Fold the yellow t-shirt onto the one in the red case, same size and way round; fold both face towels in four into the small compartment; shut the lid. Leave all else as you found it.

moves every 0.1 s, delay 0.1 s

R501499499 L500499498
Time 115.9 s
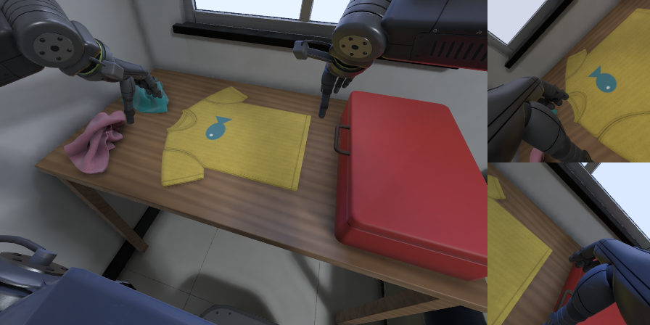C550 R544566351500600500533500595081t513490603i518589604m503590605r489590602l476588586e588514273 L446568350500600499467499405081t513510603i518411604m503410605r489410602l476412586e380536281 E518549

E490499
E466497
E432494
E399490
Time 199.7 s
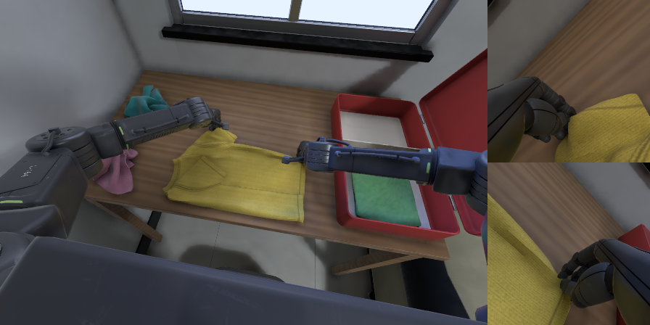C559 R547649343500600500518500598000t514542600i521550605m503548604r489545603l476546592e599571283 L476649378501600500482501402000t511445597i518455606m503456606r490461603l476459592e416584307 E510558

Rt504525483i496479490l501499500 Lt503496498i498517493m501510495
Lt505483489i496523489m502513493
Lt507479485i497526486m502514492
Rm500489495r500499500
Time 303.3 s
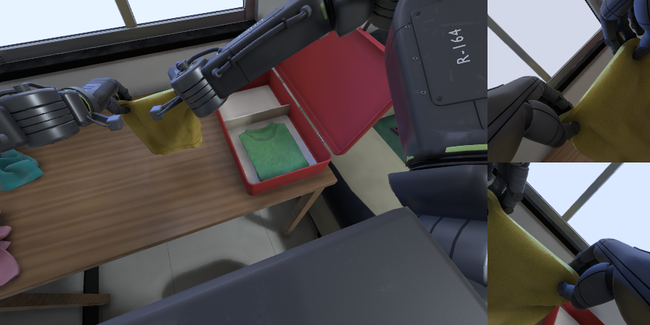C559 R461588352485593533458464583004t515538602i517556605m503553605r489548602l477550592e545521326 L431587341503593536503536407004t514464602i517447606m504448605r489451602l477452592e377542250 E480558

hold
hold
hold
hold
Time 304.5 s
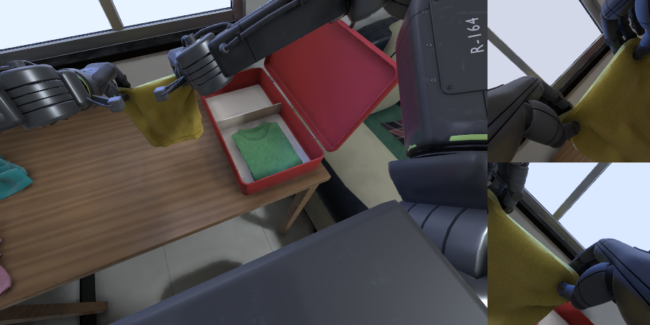C559 R466580359483593533456463582004t515538602i517556605m503553605r489548602l477550592e552518326 L435580347502593535505535407004t514464602i517447606m504448605r489451602l477452592e381539254 E478558

R536488521 L535489521
R538494520e541512496 L538493520
R540497520e543516495 L540497520
R541499519e541519494 L541498519
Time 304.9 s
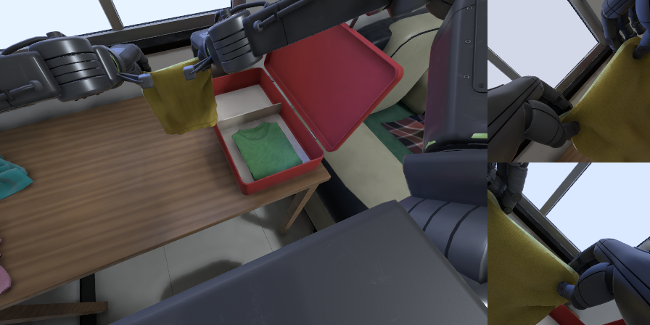C559 R478577366483593533457463582004t515538602i517556605m503553605r489548602l477550592e565518324 L447577354502594535505535407004t514464602i517447606m504448605r489451602l477452592e389535265 E478558

R541499519e541521492 L541499518
R540499518 L540499518
R540499518 L540500518
R540499518e533518487 L540500518
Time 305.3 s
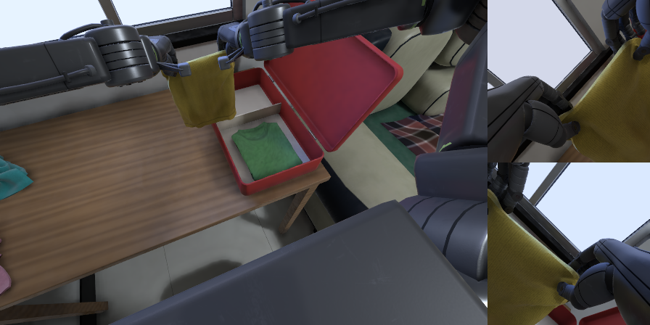C559 R492577373483593533457463582004t515538602i517556605m503553605r489548602l477550592e579525321 L461577361502594535505535406004t514464602i517447606m504448605r489451602l477452592e399535276 E478558

R540499518e531518486 L540499518501500500500
R540500518 L539499518
R539499518 L538500518e538502520
R537501517 L536502516e537504518
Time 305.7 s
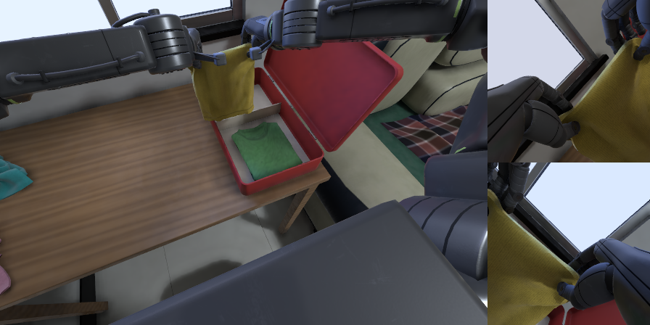C559 R506577379483593533457463582004t515538602i517556605m503553605r489548602l477550592e590530315 L475577367502594535505535406004t514464602i517447606m504448605r489451602l477452592e412535284 E478558

R534503516e518515488 L534504515e535505516
R529508513 L529508512e532508513
R524513511 L524512510
R519516508 L518516508e520519508
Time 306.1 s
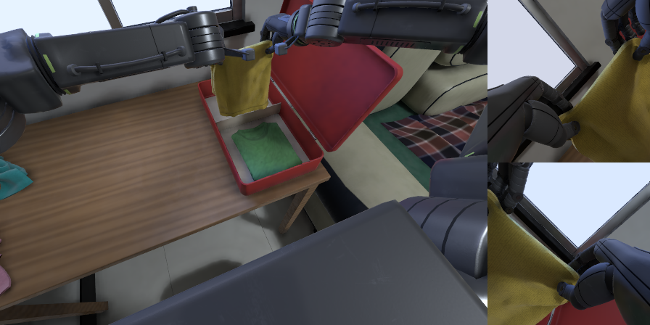C559 R517579385483593533457463582004t515538602i517556605m503553605r489548602l477550592e597535311 L487579373502594535505535407004t514464602i517447606m504448605r489451602l477452592e424537290 E478558

R513517505 L513518506e514525506
R509518503 L507519503e509530505
R505518501 L504519501e505530503
R502518500 L501519499e502531500
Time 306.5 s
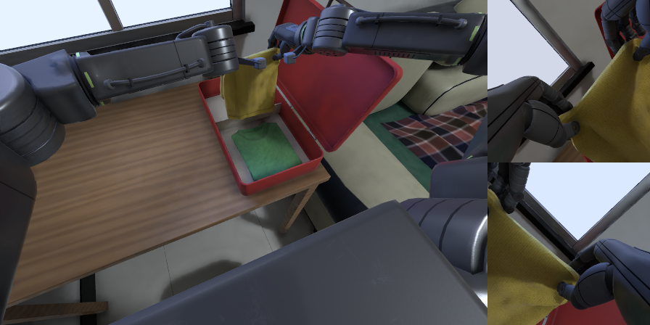C559 R522586387483593533457463582004t515538602i517556605m503553605r489548602l477550592e599538309 L491585375502593535505535407004t514464602i517447606m504448605r489451602l477452592e430544292 E478558

R501517499 L500518499e501529499
R500514499 L499515498e501523499
R500510498 L498512498e502515500
R500505498 L499507498e500507499
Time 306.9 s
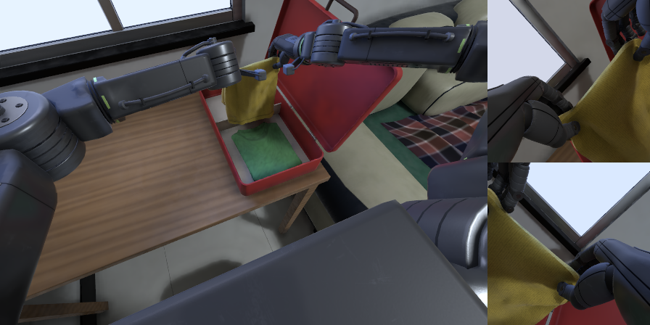C559 R522592387483593533457463582004t515538602i517556605m503553605r489548602l477550592e599541310 L492591375502593536505535407004t514464602i517447606m504448605r489451602l477452592e430553292 E478558

hold
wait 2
R499499499
hold
hold
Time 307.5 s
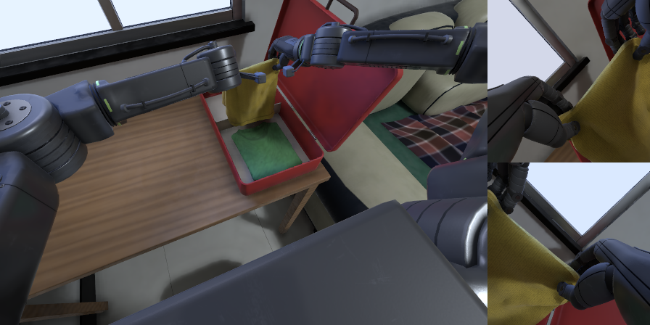C559 R522592387483593533457463582004t515538602i517556605m503553605r489548602l477550592e599541310 L492592375502593536505536407004t514464602i517447606m504448605r489451602l477452592e430555292 E478558

hold
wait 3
R499502500501500500500 L497502500501500501500
R497505501502500501500 L496505501502500501500
R497507502503500501500 L496507502503500501500
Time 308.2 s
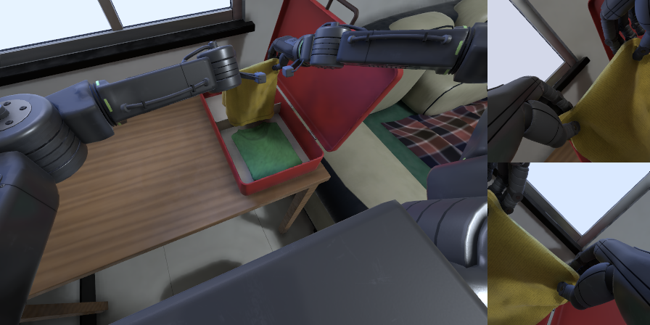C559 R522592387483593533457463582004t515538602i517556605m503553605r489548602l477550592e599541310 L492592375502593536505536407004t514464602i517447606m504448605r489451602l477452592e430555292 E478558

R497506502503500501500 L497507501503500501500
hold
R501502497 L500503496
R506508484499500499500 L505509484499500499500
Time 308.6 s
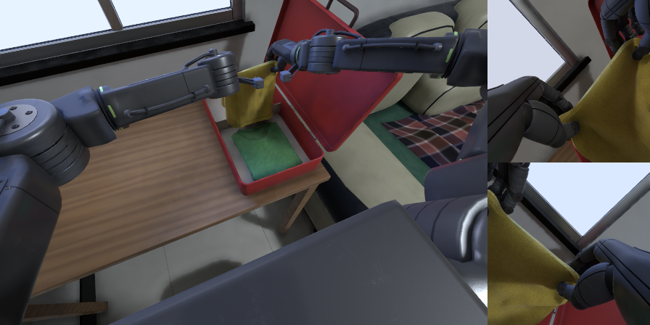C559 R521595388482592536457460581004t515538602i517556606m503553605r489548602l477550592e598543311 L491595377501592539504539408004t514464602i517447606m504448605r489451602l477452592e430556292 E478558

R512517469497500499500 L510518470497500498500
R517525457494500498500 L515525458495500498500
R519530453493500497500 L517530453493500497500
R518533454491500496500 L518533453491500497500
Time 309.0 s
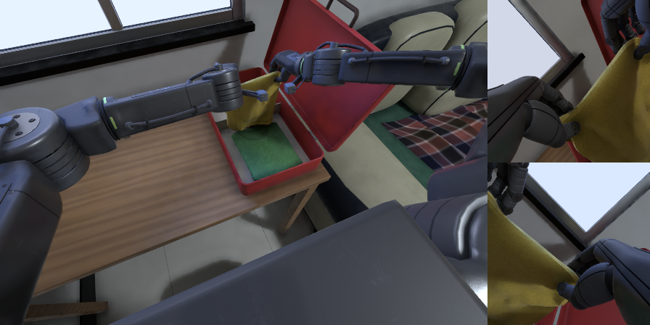C559 R524600380483593533457463582004t515538602i517556606m503553605r489548602l477550592e603546307 L494600369502593536505536407004t514464602i517447606m504448605r489451602l477452592e429560291 E478558

R516537456490500496500 L516536456489500496500
R514537461489500496500 L514537461489500496500
R513535466489500496500 L512536467489500496500
R509524477492500497500 L508525477492500497500
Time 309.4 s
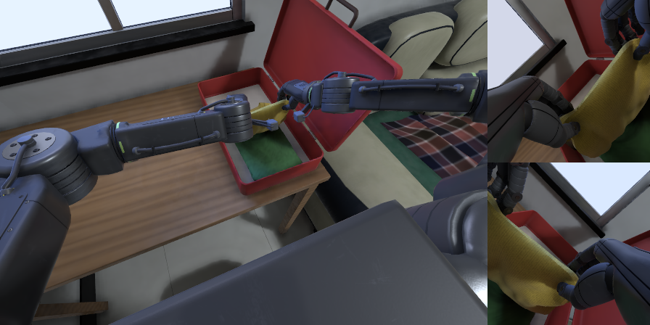C559 R530612366487596523455474586004t515537602i517555605m503553605r489548602l477550592e608549301 L500612353506596526506525403004t514464602i517447606m504448605r489451602l477452592e428568289 E478558

R505513487
R501504495
hold
hold
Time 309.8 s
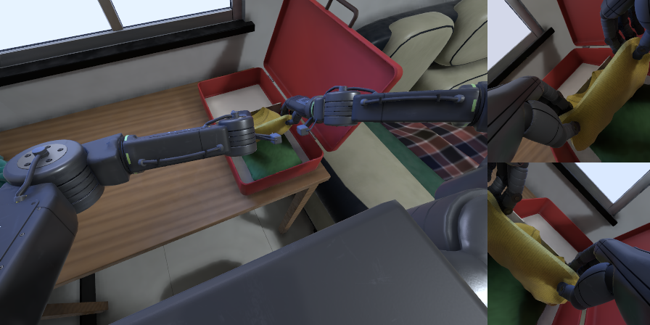C559 R533619360489598516455481587004t515537602i517555605m503553605r489548602l477550592e609550299 L502619348509598519506518402004t514464602i517447606m504448605r489451602l477452592e428572288 E478558

hold
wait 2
R501502496499500499500 L500503496499500499500
R503506492497500498500 L502506492498499499500e502501500
R505511487495500498500 L504512487496499498500
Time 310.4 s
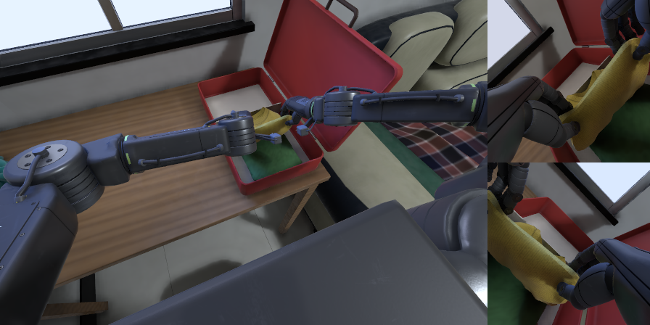C559 R533619359490598516455482587004t515537602i517555605m503553605r489548602l477550592e609550299 L502619347509598518506518402004t514464602i517447606m504448605r489451602l477452592e429572288 E478558

R506514483494500497500 L506515483494499498500
R507517481493500497500 L506518481493500497500
R507518481493500496500 L506518482493500497500
R507518483492500497500 L505518483493500497500
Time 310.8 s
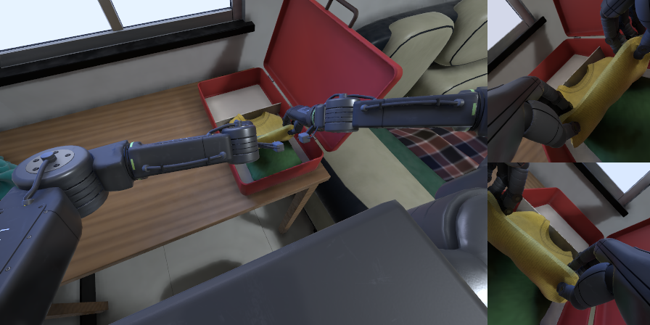C559 R535625354493599508454489588004t515537602i517555605m503553605r489548602l477550592e609551298 L504625342512599512508511401004t514464603i517447606m504448605r489451602l477452592e429575288 E478558

R506517485492500497500 L505517485492500497500
R505517486492500497500 L505517485492500497500
R504517487493500497500 L504516487492500497500
R504516488493500497500 L503515488493500497500
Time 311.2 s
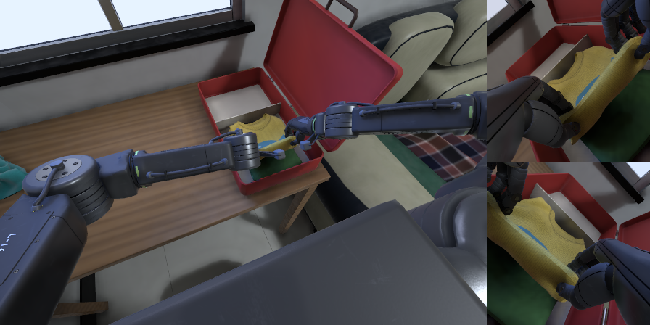C559 R537631349497600499454499589004t515537602i517555605m503553605r489548602l477550592e609552298 L507631337515599503508501400004t514465603i517448606m504448605r489451602l477452592e430579286 E478558

R504515489493500497500 L503515489493500497500t502482492e502505498
R503514490494500497500 L503514490494500497500
R503513491494500497500e497505503 L502513491494500497500
R502510493495500497500 L501510493495500498500m500507497l500501500
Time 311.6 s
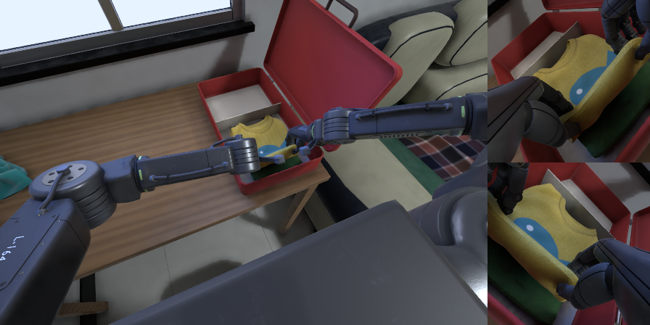C559 R538636345500600491454508588005t515536602i517555605m503552605r489548602l477550592e608552300 L508637333518598495508493401004t514465603i517448606m504448605r489451601l477452592e430581285 E478558

R502507494 L501508495
R501504497498500499500t500516492i500486496 L500504497498500499500
L500502498
hold
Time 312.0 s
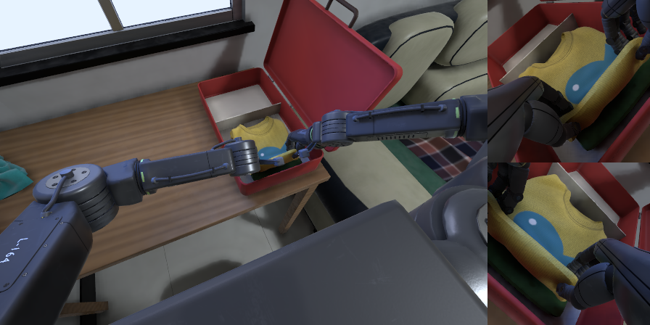C559 R539639343502599487454512588005t515536602i517554605m503552605r489548602l477550592e608554301 L509639332520598491508489401004t514465603i517448606m504449605r489452601l477453592e431583284 E478558

Rm500494498
Rr500499500
hold
Rt500517492i500486495l500499500
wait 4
R500501497 L499501497
R500502496 L500502496
R501504495500501500500 L500504494
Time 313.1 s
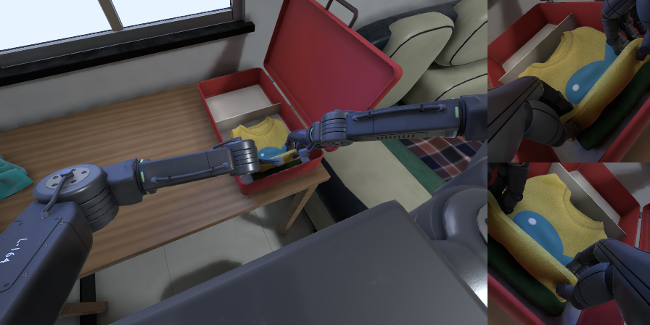C559 R539639343502599487454512588005t515535603i518554605m503552605r489547602l477549592e607554301 L509639332520597490508489401004t514465603i517448606m504449605r489452601l477453592e431583284 E478558

R501505495t500517492i499487496 L500505494499500500500m500506498
Rt500515493 Lt501487494i500512496m500505498l500499500
Ri500488496m500495498 Lt500499499i500505499m500501500r500497501l500495500
R500502498499500499500t499509496i500490497m500497499r500501500l500501500 Lt499507501i500501499m500499500r500496501l500494500
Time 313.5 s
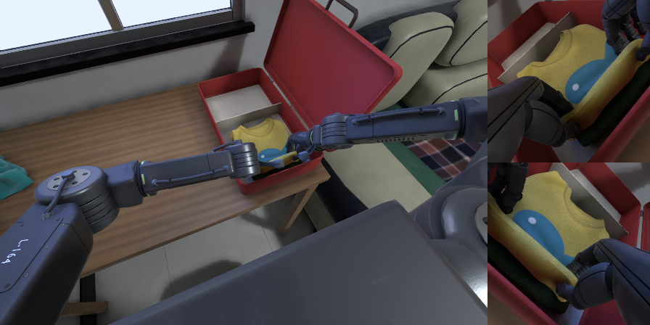C559 R539640342501599487455512588005t515535603i517554605m503552605r489547602l477549592e608554301 L509640331520597490508488401004t514465603i518448606m504449605r489452601l477453592e431584284 E478558

R500501499t498498500i500496499m501500500r500505500l500505500 L499502499498500499500t499508501i500499500r500495501l500494500
R500501500498500499500t497490502i500501500m500503501r500508500l500507500 Lt498510501i500497500m499496501r500493500l500493500
Rt497491501i500501500m500502500r500506500 L499500500l500496500
R499500500t497488500i500505500m500507500r500507500l500507500 L499500500499500500500t499509500i499494500m499492502r500490500l500494500
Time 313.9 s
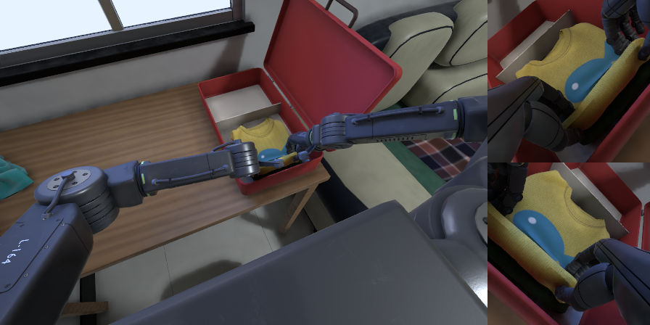C559 R539640342502599486455513588009t515531604i517553605m504552605r489551602l477553592e607554301 L509641331521597489507487401014t513474605i518447605m504448604r490448602l477446592e431584284 E478558

R499499500499500500500t498493500i500502500m500504500r500502500l500502500 L499499501499500500500t500502500i499496500m499493502r500493501l500498500
R499496501t500493500i500507500m500508501r500505500l500506500 L499497501t500503500i499492499m500489501r500490501l500495500
R498493501t500498500m500506501l500503500 L498494502t501499500i500495499r500494501l500498500
R498487501t501499500i500507501m500507501r500504500l500504500 L498488502t500501500i501497500m500490501r500493501l500497500
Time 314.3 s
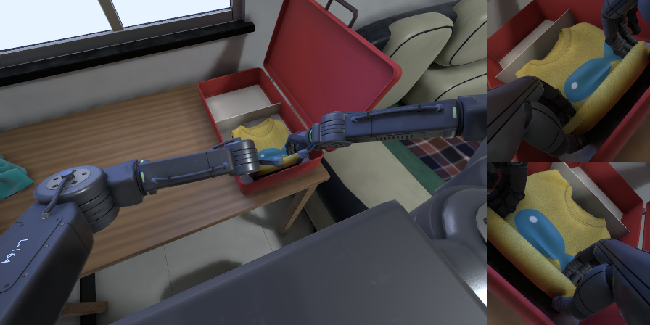C558 R539640343502599485455514588024t512520604i518556605m503557605r489557602l477558592e607554302 L509640331521597488507486401025t512481605i517442605m503444605r490440602l477441592e431584284 E478558

R498482501 L498483501i501500501r500496500
R499479501501500500500i500501500m500499500 L499479501501500500500t500501500r500499500
R499478501i500498500 L499478501i500501500m500503500r500504500l500499500e498487506
R498479501502500500500t500499500 L499478501502500500500m500505500e498481508
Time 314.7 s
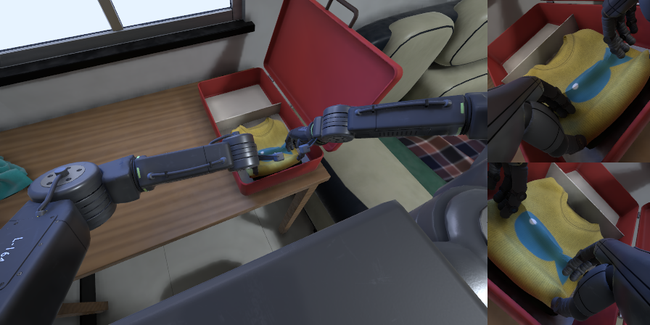C559 R539635343502599485455514588032t513519604i518563606m503563606r489561602l477562592e608553299 L508635331521597488507486401032t512481605i518439606m503434606r490434602l477438592e430581285 E478558

R498480501 L499479501r500504500e498475510
R498482501 L499482500
R499486500501500501500 L499486500501500501500m500501499
hold
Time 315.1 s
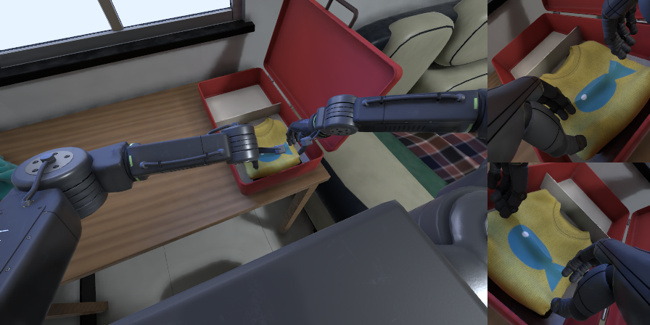C559 R539628344502599486455513588030t513518604i518561606m503561605r489561602l477562592e610552297 L508628332521597490507488401030t512481605i518440605m503439606r490439602l477438592e429574288 E478558

hold
hold
R499499499
L499499499
hold
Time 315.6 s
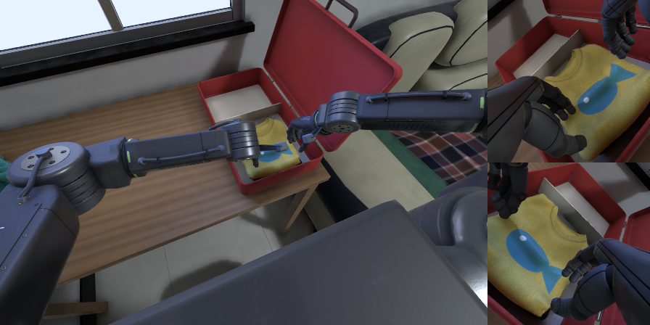C559 R538626344501599487455512589030t513518604i518561606m503561605r489561602l477562592e610551296 L508627332520598490508488401029t512481605i518440605m503439605r490439602l477438592e429573288 E478558

hold
R499499498 L499499499
R498499498 L498499499
hold
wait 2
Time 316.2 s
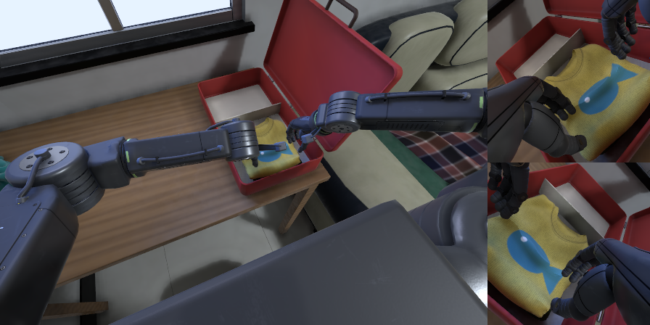C559 R538626344501599487455512588030t513518604i518561606m503561605r489561602l477562592e610551297 L507626332520598490508488401029t512481605i518440605m503439605r490439602l477438592e428573288 E478558

hold
R498493499501499499500i500501500r500501500l500501500 L497493499501501500500t500501500i500499500r500499500l500499500e497489503
R495486500502499499500t500498500i500502500m500501500r500502500l500502500 L493486500502501501500t500502500i500498500m500498500r500498500l500498500e495479505
R491475501504498499500 L488475501503501502500e490468506
R488468501505497500500t500497500i500502500m500502500r500502500l500503500 L484469502503501503500t500503500i500498500m500498500r500498500l500498500e487461505
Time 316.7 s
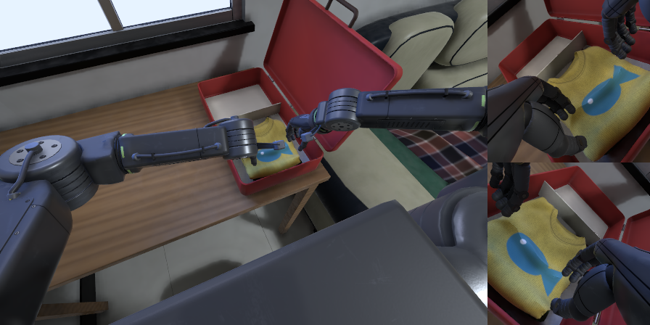C559 R537624344502599488454511588032t512517604i518562606m503561605r489562602l477563592e610551297 L506624333519598491507490401032t512483605i518438605m503438605r490438602l477436592e427570289 E478558

R485466501506496500500m500502500 L475466501504502504500m500498500l500498500e480461501
R482468500506496500500t500498500i500502500m500502500r500502500l500502500 L466468498504502504500t500502500i500498500r500498500l500498500e472468495
R480474499505496501500 L456474494504501504500e461477487
R479480498504496502500t500498500i500502500m500502500r500502500l500502500 L448481490503501503500t500502500i500498500m500498500r500498500l500498500e458479482
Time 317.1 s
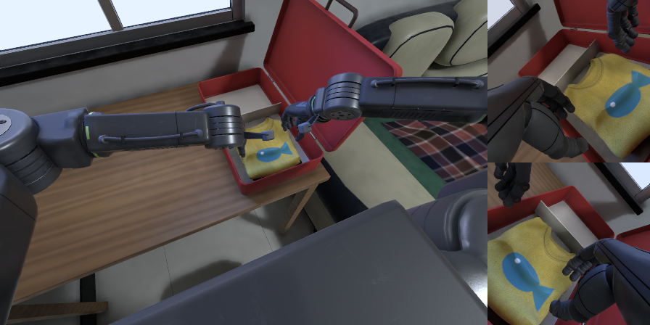C559 R532613345502600495450505587036t512515604i518564606m503564606r489564602l477566592e610550297 L497613333515599496505495400036t512485605i518436605m503436605r490436602l477434592e421557289 E478558

R479485497503495502500 L443487488503501503500e453481476
R479487496503495502500i500502500m500502500r500502500l500502500 L441489487503501503500t500502500i500498500m500498500r500498500l500498500e454483472
R479488496503495502500 L441490487503500503500e454486468
R479488496503496502500t500498501m500502500r500502500l500502500 L440490486503500503500t501502500i500498500m500499500r500498500l500498500e455488463
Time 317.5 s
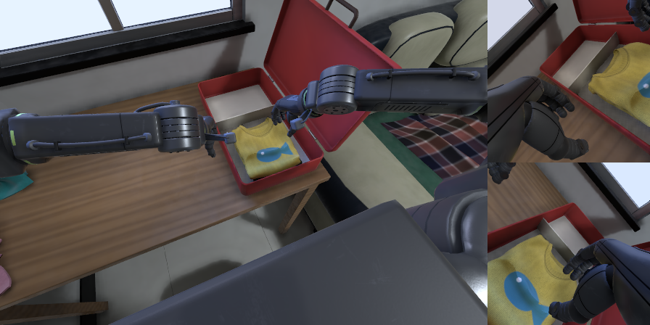C559 R525608345500600499446501584040t512513604i518566606m503566606r489566602l476568592e608548300 L478608330511599500504500400040t512487605i518434605m503434605r490434602l477432592e405551282 E478558

R479488496503496502500t500498501 L440491486503500503500l500499500e456490459
R479488496503496502500t500498500i500502500r500502500 L440491486503501503500t500502500m500498500r500498500l500499500e458492455
R479488496503495502500 L441491487503501503500t500501500i500499500l500499500e462493453
R479488496503495503500t500499500m500501500l501501500 L441490487503501503500t500502500i500498500m500498500l500498500e466492451
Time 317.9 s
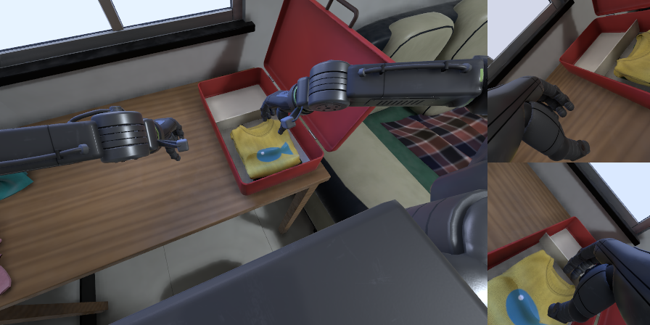C559 R518604344498600503442497581043t512511605i518567606m503567606r489568602l476569592e605547304 L457605327508600505504504400043t513489605i518433605m503433605r490432602l477431592e390547268 E478558

R480488496503495503500r500501500 L441490487503500503500r500499500
R480488496503495503500t500498500i500502500m500502500r500502500l500502500 L441490486503500503500t500502500i500498500m500499500r500498500
R480489496503496502500 L441491486503500503500m500499500l500499500
R479489496503496502500m500502500r500502500l500502500 L441491487503500503500t500502500i500499500m500498500l500499500
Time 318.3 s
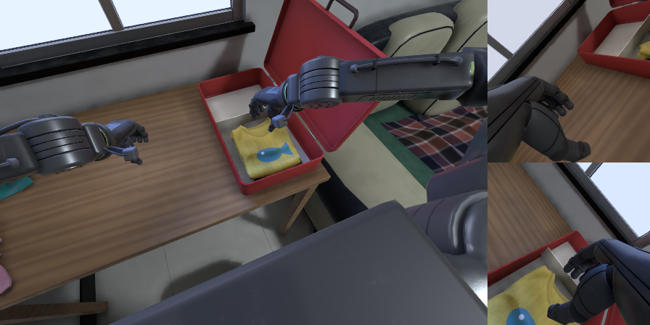C559 R511600344495600506437492577046t512510605i518569606m503569606r489569602l477571592e602546308 L437602323505600509503508400047t513490605i518431605m503431605r490431602l477429592e378545251 E478558

R479488496503496502500 L441491487503500503500t500501500r500499500
R480489496503495502500t501499500i500501500 L443491487503500503500t500501500i500499500r500499500l500499500e489497450
R484490497502496502500m500501500 L451491489503500503500
R488492498502497502500 L462493491
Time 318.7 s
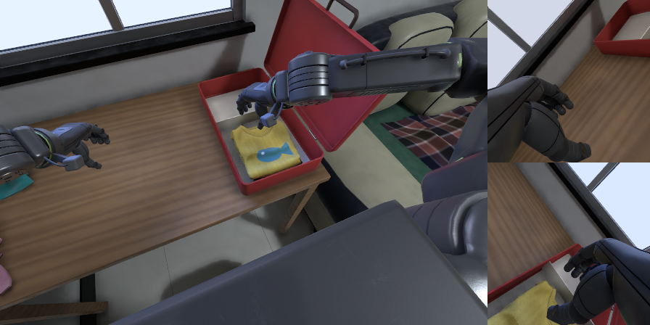C559 R504596343492599509433488574049t512509605i518570606m503570606r489571602l477573592e598545312 L417599319502599512502512401049t512492605i518430605m503430605r489429602l476427592e372545232 E478558

R493495498 L478496495501500502500
hold
hold
hold
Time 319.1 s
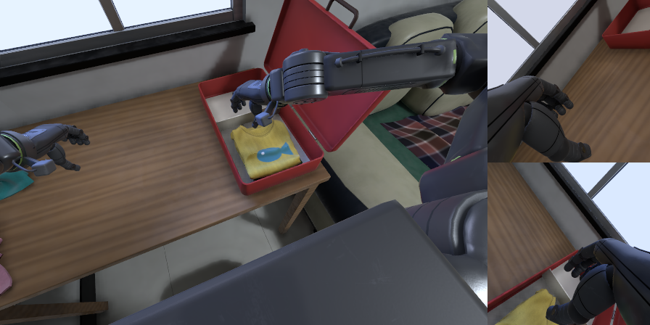C559 R501595343491599510432486572049t513508605i518570606m503571606r489571602l477573592e596544314 L409598318500599514502514401049t512492605i518430605m503430605r489429602l476427592e371545224 E478558

L501499499
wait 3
R501500500 L502500499
hold
hold
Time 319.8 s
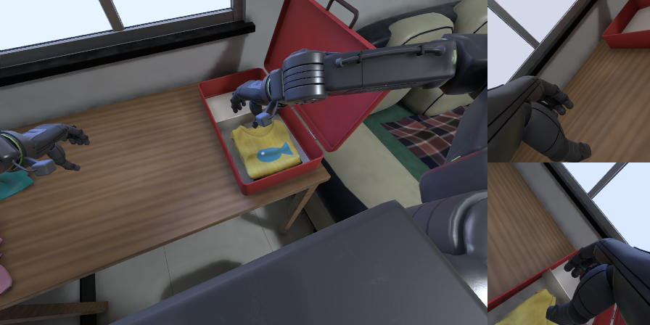C559 R501595343491599510432486572049t513508605i518570606m503571606r489571602l477573592e596544314 L409598318500599514502514401049t512492605i518430605m503430605r489429602l476427592e371545224 E478558

hold
B501501500
B505507500
L500499500 B513519500
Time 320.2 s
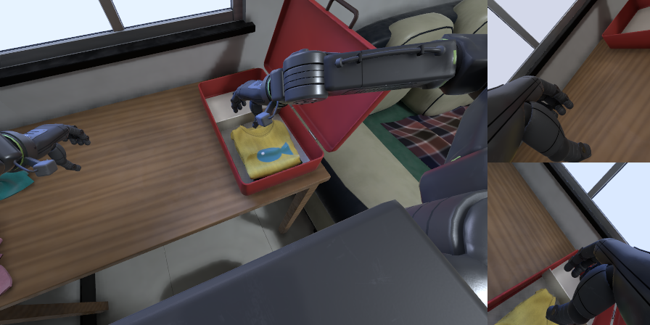C559 R501595343491599510432486572049t513508605i518570606m503571606r489571602l477573592e596544314 L409598318500599514502514401049t512492605i518430605m503430605r489429602l476427592e371545224 E478558

B522532500
B529542500
B532546500
B531544500
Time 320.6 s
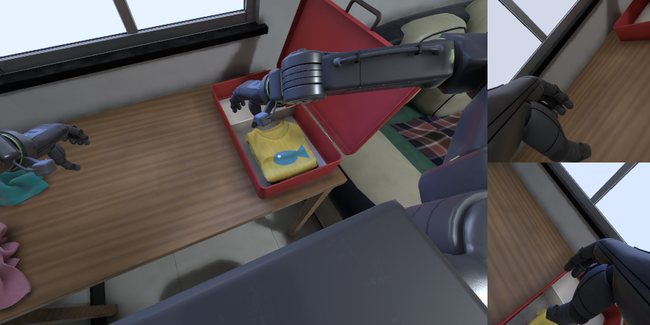C559 R500595343491599510432486572050t513508605i518570606m503571606r489571602l477573592e598544314 L408598318500599514502514401049t512492605i518430605m503430605r489429602l476427592e373545224 E478558

B525536500
B517524500
hold
hold
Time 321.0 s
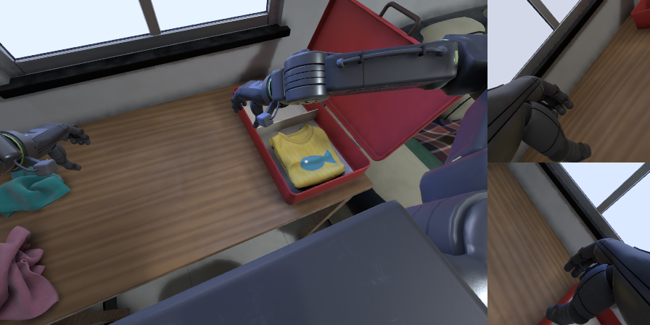C559 R502595342491599510432487572050t513508605i518570606m503571606r489571602l477573592e599544313 L410598318500599514502514401049t512492605i518430605m503430605r489429602l476427592e374545224 E478558

hold
hold
hold
hold
